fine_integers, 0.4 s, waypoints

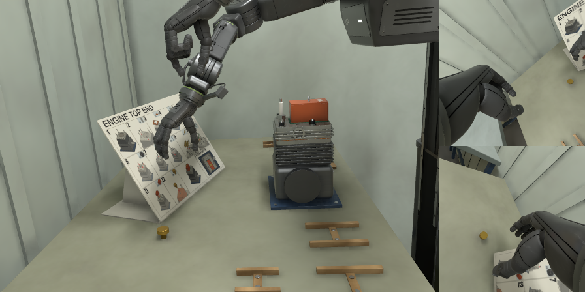R 536 49 930, -1 0 -100, 79 62 0, 66, tips 13 0 105, 18 79 105, 3 78 105, -11 79 102, -23 79 90. L 455 272 1135, 0 0 -100, -100 0 0, 9, tips 13 -24 104, 13 -55 105, 5 -37 62, -8 -34 56, -18 -33 50. Base. Camera 347 913 1184, 11 -96 -27, -99 -9 -8
53583,4860,92997,-13719,-28210,43,6586,1307,-16,10458,1799,7854,10533,282,7807,10526,-1062,7907,10185,-2296,7853,9039,45452,27249,113509,22179,-22246,73,937,1262,-2400,10445,1297,-5505,10515,487,-3689,6204,-811,-3377,5575,-1814,-3323,4961,0,0,0

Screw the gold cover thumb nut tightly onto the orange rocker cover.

53493,4704,93053,-13721,-28215,18,6575,1312,76,10459,1804,7860,10532,286,7747,10529,-1055,7962,10263,-2320,8028,9024,45372,27177,113562,22192,-22263,71,938,1288,-2476,10449,1278,-5439,10511,482,-3683,6207,-814,-3383,5579,-1801,-3322,4963,3967,6600,30
